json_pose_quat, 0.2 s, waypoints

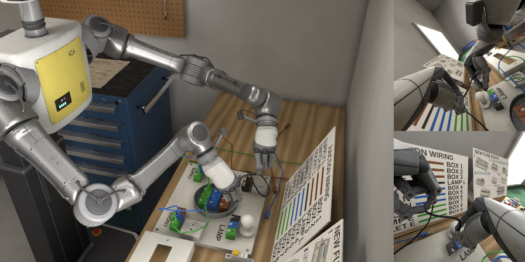R 695 -29 126, 25 24 -94, 71 -71 1, 0, tips 16 37 133, 18 58 135, 7 49 68, -11 46 60. L 746 41 173, 8 -34 -94, -21 92 -34, 0, tips 19 -46 123, 19 -58 124, 7 -49 67, -11 -47 60. Base. Camera 912 -895 966, -30 77 -56, 94 35 -3
{"right": {"position": [0.695, -0.029, 0.126], "rotation": [0.065, -0.908, -0.378, -0.167], "gripper": 0.000, "thumb": [0.016, 0.037, 0.133], "index": [0.018, 0.058, 0.135], "middle": [0.007, 0.049, 0.068], "ring": [-0.011, 0.046, 0.060]}, "left": {"position": [0.746, 0.041, 0.173], "rotation": [0.021, -0.109, 0.979, -0.174], "gripper": 0.000, "thumb": [0.019, -0.046, 0.123], "index": [0.019, -0.058, 0.124], "middle": [0.007, -0.049, 0.067], "ring": [-0.011, -0.047, 0.060]}, "base": [0.000, 0.000, 0.000]}

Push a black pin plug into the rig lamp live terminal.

{"right": {"position": [0.695, -0.028, 0.102], "rotation": [0.045, -0.932, -0.315, -0.171], "thumb": [0.021, 0.073, 0.116], "index": [0.026, 0.023, 0.114], "middle": [0.007, 0.048, 0.068], "ring": [-0.011, 0.045, 0.061]}, "left": {"position": [0.746, 0.041, 0.148], "rotation": [0.022, -0.109, 0.978, -0.174], "thumb": [0.021, -0.063, 0.115], "index": [0.022, -0.043, 0.115], "middle": [0.007, -0.048, 0.068], "ring": [-0.011, -0.046, 0.060]}}
